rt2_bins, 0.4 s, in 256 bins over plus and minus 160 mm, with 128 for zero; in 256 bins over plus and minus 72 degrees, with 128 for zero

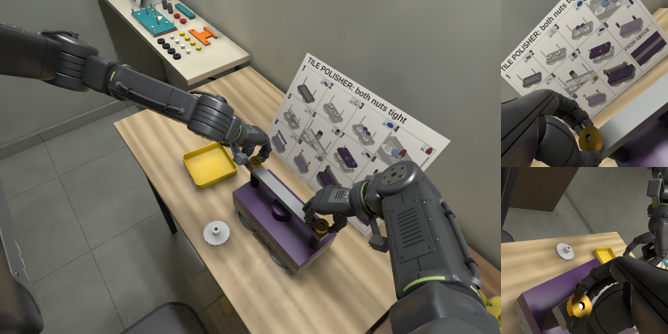R 503 -99 171, 0 -1 -100, -41 91 -1, 24, tips 13 21 104, 21 57 106, 5 58 105, -8 34 48, -18 34 44. L 498 116 171, -1 -1 -100, -100 -3 1, 24, tips 11 -21 104, 20 -58 105, 5 -57 105, -8 -34 48, -18 -34 44. Base. Camera 213 -239 724, 38 49 -79, 80 -60 0

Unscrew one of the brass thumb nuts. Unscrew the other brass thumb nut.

0 128 128 128 128 128 130 231 129 140 124 127 122 126 128 123 126 129 128 129 128 128 129 128 128 128 128 128 130 232 130 118 125 127 131 127 128 131 127 128 127 128 128 128 128 128 128 128
